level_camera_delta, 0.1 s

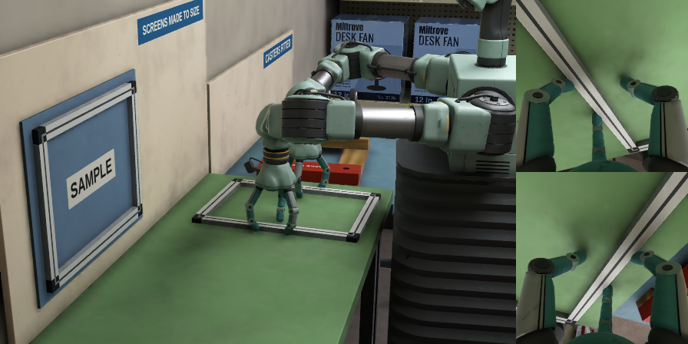R 116 717 1990, 1 100 2, 32 -2 95, 74, tips 0 -34 146, 38 33 146, -37 34 147. L 39 716 1756, 0 100 -2, 30 2 96, 75, tips 0 39 147, 37 -31 147, -37 -32 147. Base. Camera 1581, 0 32 95, 100 0 0

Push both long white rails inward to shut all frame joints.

R495502484498499501436t500520493i472472489m528472490 L506501517502501499487t500493499i493517498m507517498 B500500500
